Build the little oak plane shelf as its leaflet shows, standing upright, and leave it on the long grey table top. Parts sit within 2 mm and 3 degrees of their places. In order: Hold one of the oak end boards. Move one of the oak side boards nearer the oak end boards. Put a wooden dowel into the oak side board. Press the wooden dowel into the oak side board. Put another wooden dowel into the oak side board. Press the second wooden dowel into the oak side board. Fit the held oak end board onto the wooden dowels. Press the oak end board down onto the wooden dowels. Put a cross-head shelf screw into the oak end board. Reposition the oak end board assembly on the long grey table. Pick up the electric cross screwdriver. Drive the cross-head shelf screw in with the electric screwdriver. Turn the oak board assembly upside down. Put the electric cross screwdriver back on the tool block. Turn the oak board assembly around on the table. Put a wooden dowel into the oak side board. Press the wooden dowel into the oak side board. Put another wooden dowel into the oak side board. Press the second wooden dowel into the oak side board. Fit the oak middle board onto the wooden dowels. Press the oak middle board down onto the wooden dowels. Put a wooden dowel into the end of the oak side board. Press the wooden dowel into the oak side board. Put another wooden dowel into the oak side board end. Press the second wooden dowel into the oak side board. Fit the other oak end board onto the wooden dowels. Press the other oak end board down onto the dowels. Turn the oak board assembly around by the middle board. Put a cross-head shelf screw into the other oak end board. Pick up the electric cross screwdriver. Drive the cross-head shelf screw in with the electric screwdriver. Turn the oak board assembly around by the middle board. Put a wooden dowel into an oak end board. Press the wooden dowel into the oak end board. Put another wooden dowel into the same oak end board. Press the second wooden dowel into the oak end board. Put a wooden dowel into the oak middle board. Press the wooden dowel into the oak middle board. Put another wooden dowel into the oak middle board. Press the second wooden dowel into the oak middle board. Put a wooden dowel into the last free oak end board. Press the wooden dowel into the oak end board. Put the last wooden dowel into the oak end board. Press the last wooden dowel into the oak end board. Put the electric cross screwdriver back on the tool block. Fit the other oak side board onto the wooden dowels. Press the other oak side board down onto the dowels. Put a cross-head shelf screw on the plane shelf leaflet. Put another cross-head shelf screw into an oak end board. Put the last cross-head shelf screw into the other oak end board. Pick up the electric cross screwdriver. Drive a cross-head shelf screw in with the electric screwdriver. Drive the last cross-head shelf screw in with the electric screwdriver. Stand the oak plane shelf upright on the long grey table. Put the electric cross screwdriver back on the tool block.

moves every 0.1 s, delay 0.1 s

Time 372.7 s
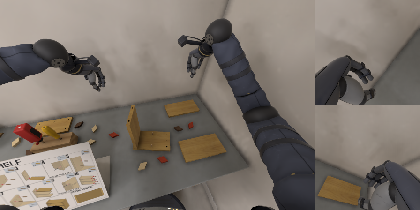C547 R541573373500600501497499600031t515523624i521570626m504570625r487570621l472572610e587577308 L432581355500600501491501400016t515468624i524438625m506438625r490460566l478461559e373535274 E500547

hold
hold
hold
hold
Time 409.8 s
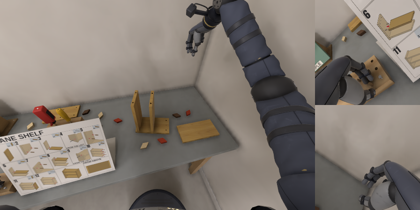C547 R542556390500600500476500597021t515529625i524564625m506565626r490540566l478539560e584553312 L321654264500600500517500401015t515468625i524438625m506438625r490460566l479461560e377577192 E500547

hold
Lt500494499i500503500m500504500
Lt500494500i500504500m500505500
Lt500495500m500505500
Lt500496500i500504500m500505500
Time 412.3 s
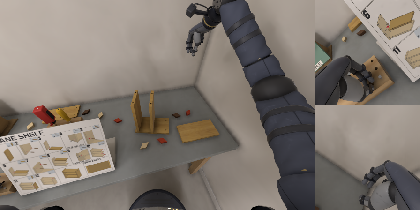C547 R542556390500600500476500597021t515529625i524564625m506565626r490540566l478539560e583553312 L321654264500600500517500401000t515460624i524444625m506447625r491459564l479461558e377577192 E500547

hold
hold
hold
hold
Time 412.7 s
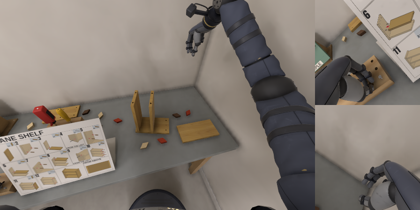C547 R542556390500600500476500597021t515529625i524564625m506565626r490540566l478539560e583553312 L321654264500600500517500401000t515460624i524444625m506447625r491459564l479461558e377577192 E500547

hold
hold
hold
hold
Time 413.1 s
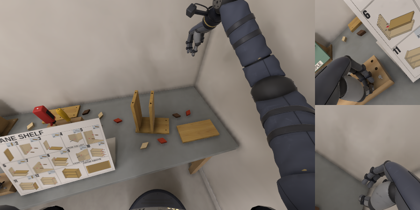C547 R542556390500600500476500597021t515529625i524564625m506565626r490540566l478539560e583553312 L321654264500600500517500401000t515460624i524444625m506447625r491459564l479461558e377577192 E500547

hold
hold
hold
hold
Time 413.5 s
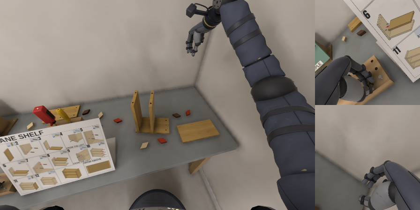C547 R542556390500600500476500597021t515529625i524564625m506565626r490540566l478539560e583553312 L321654264500600500517500401000t515460624i524444625m506447625r491459564l479461558e377577192 E500547

hold
hold
hold
hold
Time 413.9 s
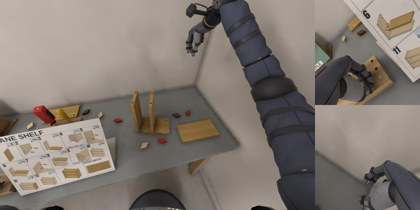C547 R542556390500600500476500597021t515529625i524564625m506565626r490540566l478539560e583553312 L321654264500600500517500401000t515460624i524444625m506447625r491459564l479461558e377577192 E500547

hold
hold
hold
hold
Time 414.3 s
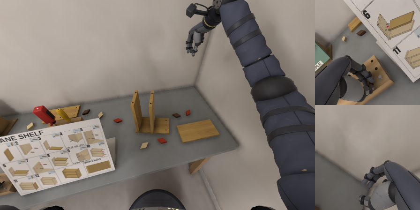C547 R542556390500600500476500597021t515529625i524564625m506565626r490540566l478539560e583553312 L321654264500600500517500401000t515460624i524444625m506447625r491459564l479461558e377577192 E500547

hold
hold
hold
hold
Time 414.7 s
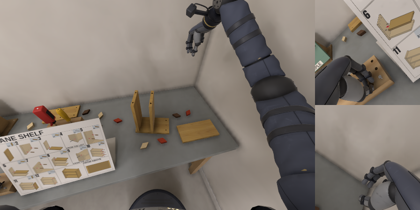C547 R542556390500600500476500597021t515529625i524564625m506565626r490540566l478539560e583553312 L321654264500600500517500401000t515460624i524444625m506447625r491459564l479461558e377577192 E500547

hold
hold
hold
hold
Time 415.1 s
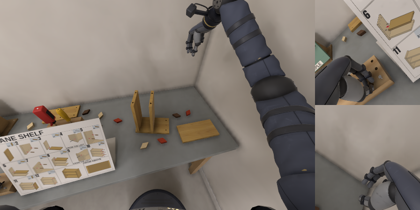C547 R542556390500600500476500597021t515529625i524564625m506565626r490540566l478539560e583553312 L321654264500600500517500401000t515460624i524444625m506447625r491459564l479461558e377577192 E500547

hold
hold
hold
hold
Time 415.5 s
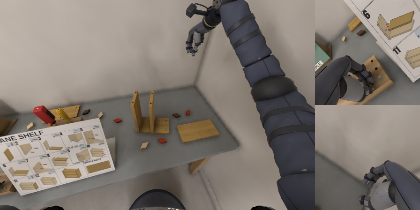C547 R542556390500600500476500597021t515529625i524564625m506565626r490540566l478539560e583553312 L321654264500600500517500401000t515460624i524444625m506447625r491459564l479461558e377577192 E500547

hold
hold
L500495500
L500491500
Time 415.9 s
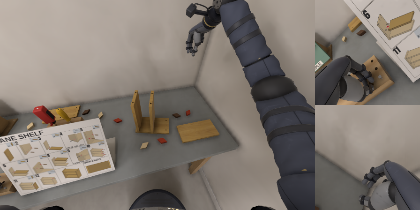C547 R542556390500600500476500597021t515529625i524564625m506565626r490540566l478539560e583553312 L321654264500600500517500401000t515460624i524444625m506447625r491459564l479461558e377577192 E500547

L501490500
L501489500
L500486502
L500481507500503500500
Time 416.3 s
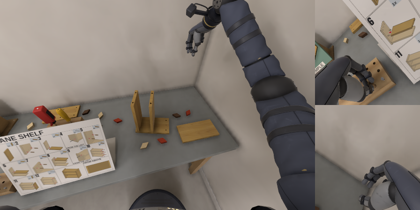C547 R542556390500600500476500597021t515529625i524564625m506565626r490540566l478539560e583553312 L321650265500600500517500401000t515460624i524444625m506447625r491459564l479461558e377574191 E500547

L500473520500508500500
L499468532500513500500
L499465538500516500500
L499463540500516500500
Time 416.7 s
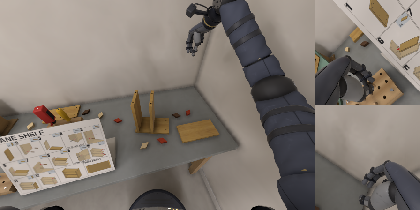C547 R542556390500600500476500597021t515529625i524564625m506565626r490540566l478539560e583553312 L320639273500600500506500400000t515460624i524444625m506447625r491459564l479461558e373570195 E500547

L499463540500516500500
L499463539500516500500
L500462540500516500500
L500462540500516500500
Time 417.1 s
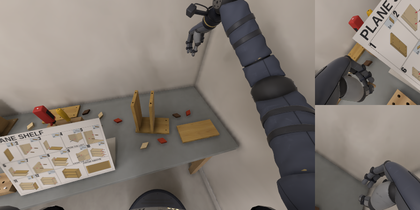C547 R542556390500600500476500597021t515529625i524564625m506565626r490540566l478539560e584553312 L320622290500600500481500402000t515460624i524444625m506447625r491459564l479461558e365565210 E500547

L499463540500516500500
L500463540500516500500
L506464540499515500500
L514467539499514500500
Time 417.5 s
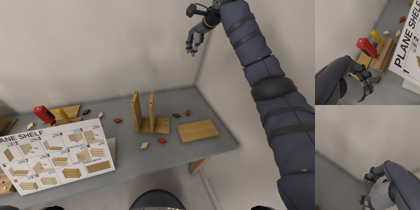C547 R542556390500600500476500597021t515529625i524564625m506565626r490540566l478539560e584553312 L320606308500600501457501410000t515460624i524444625m506447625r491459564l479461558e361556232 E500547

L526473536500510500500
L536480531500506501500
L544487524
L548492520
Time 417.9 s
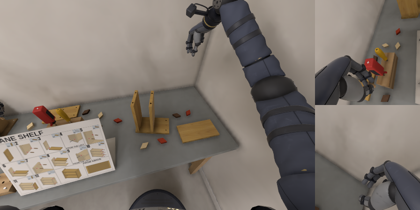C547 R542556390500600500476500597021t515529625i524564625m506565626r490540566l478539560e583553311 L330594324500600500443499418000t515460624i524444625m506447625r491459564l479461558e361549244 E500547

L550495519501498499500
L551497519
L552497519500498499500
L552496518500498500500
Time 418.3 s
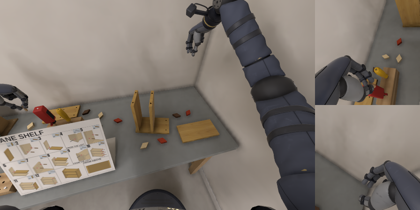C547 R542556390500600500476500597021t515529625i524564625m506565626r490540566l478539560e584553312 L352591333500600500444500417000t515460624i524444625m506447625r491459564l479461558e361551241 E500547

L551496518500498500500
L551496518e502492512
L551496518501498499500
L551496519
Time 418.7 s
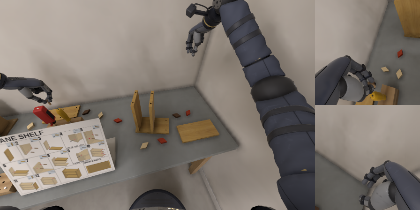C547 R542556390500600500476500597021t515529625i524564625m506565626r490540566l478539560e584553312 L375590341499600499446499416000t515460624i524444625m506447625r491459564l479461558e361549245 E500547

L551497519500498500500e506485522
L551496519
L550494519501498500500
L551497518
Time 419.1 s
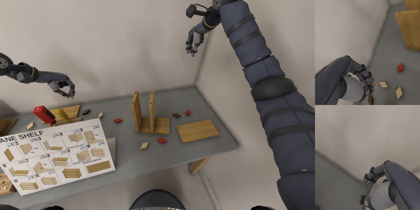C547 R542556390500600500476500597021t515529625i524564625m506565626r490540566l478539560e584553312 L398588350499600500449500414000t515460624i524444625m506447625r491459564l479461558e364543254 E500547

L551496518500499499500e514482531
L551496518500498500500
L551496518
L552496518501498500500
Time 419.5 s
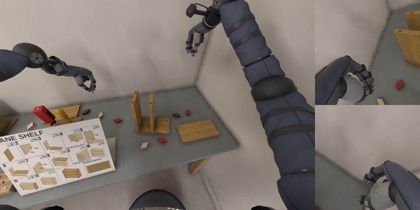C547 R542556390500600500476500597021t515529625i524564625m506565626r490540566l478539560e584553312 L420586358500600500451499413000t515460624i524444625m506447625r491459564l479461558e370535268 E500547

L551496519e526483534
L550497518500498499500e530482534
L551497517500497499500
L552498516500497500500
